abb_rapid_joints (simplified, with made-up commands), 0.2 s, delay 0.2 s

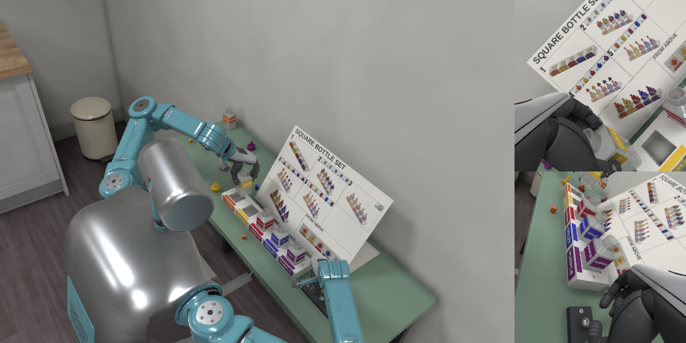R joints 109 71 -94 128 87 -53 9, 458 -210 42, 0 0 -100, 64 77 0, 11, tips 18 28 106, 17 65 108, 6 43 74. L joints 119 54 -84 130 74 -86 71, 480 176 138, 1 0 -100, -99 11 -1, 37, tips 15 -21 124, 21 -72 125, 4 -73 125. Torso joints 198. Base. Camera -148 -657 1092, 47 58 -66, 81 -59 6
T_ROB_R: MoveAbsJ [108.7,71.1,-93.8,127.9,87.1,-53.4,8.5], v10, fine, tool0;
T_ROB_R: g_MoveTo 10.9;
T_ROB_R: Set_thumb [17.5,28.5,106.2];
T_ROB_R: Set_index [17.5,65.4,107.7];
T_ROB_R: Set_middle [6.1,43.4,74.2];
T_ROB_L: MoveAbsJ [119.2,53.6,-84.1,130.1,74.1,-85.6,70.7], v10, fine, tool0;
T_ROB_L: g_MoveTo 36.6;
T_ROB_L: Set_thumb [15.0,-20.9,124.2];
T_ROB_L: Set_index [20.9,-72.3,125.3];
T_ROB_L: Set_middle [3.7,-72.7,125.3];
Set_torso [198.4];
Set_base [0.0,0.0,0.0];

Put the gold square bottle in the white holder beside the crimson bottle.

T_ROB_R: MoveAbsJ [108.8,71.1,-93.8,127.9,87.1,-53.4,8.6], v10, fine, tool0;
T_ROB_R: g_MoveTo 11.1;
T_ROB_R: Set_thumb [17.2,28.3,106.2];
T_ROB_R: Set_index [17.5,64.8,107.9];
T_ROB_R: Set_middle [6.0,43.5,74.7];
T_ROB_L: MoveAbsJ [117.9,42.5,-87.9,130.8,69.0,-90.4,87.3], v300, fine, tool0;
T_ROB_L: g_MoveTo 21.7;
T_ROB_L: Set_thumb [16.2,-41.2,120.0];
T_ROB_L: Set_index [20.5,-59.4,122.2];
T_ROB_L: Set_middle [3.9,-65.9,123.6];
